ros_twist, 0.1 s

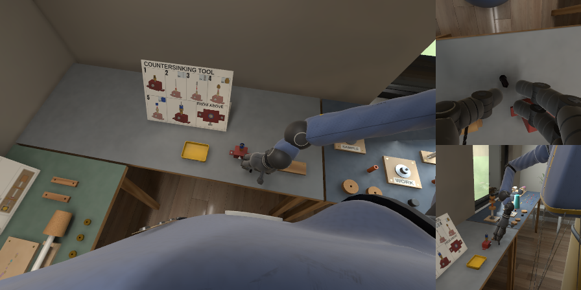R 445 -189 50, 27 15 -95, 38 89 25, 15, tips 0 -19 176, 15 18 178, -15 18 178. Camera 119 -12 916, 46 -3 -89, -7 -100 0

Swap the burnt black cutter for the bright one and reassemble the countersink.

twist: {linear: {x: 0.004, y: -0.001, z: -0.058}, angular: {x: 0.00, y: 0.00, z: 0.00}}
gripper: {position: 0.009}
thumb: {thumb_x: 0.000, thumb_y: 0.013, thumb_z: -0.012}
index: {index_x: 0.000, index_y: -0.017, index_z: -0.011}
middle: {middle_x: 0.000, middle_y: -0.016, middle_z: -0.011}
